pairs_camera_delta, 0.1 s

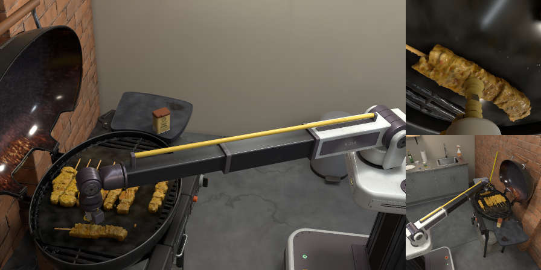R -341 290 1592, -6 80 60, 71 -39 59, 0. Camera 1238, 5 -80 -60

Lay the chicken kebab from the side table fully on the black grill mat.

position x=+0 y=+1 z=+1 rotation rx=+0.4 ry=+0.2 rz=-0.2 grip=+40
